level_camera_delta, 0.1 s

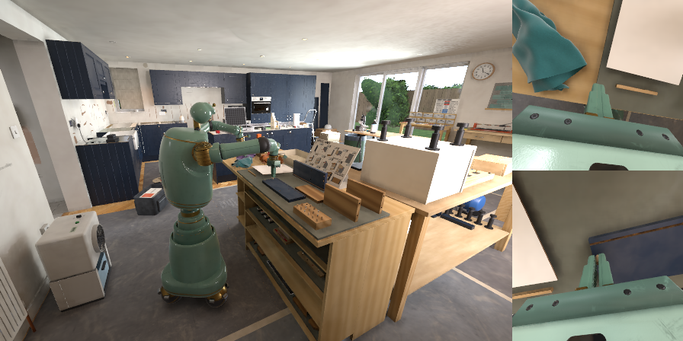R 119 525 1431, 1 100 0, 42 0 -91, 6. L -95 446 1714, 24 97 9, 42 -2 -91, 0. Base. Camera 1431, 0 32 95, 100 1 0

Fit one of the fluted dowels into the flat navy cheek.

R500508499500500500494 L500500500500500500501 B500500500
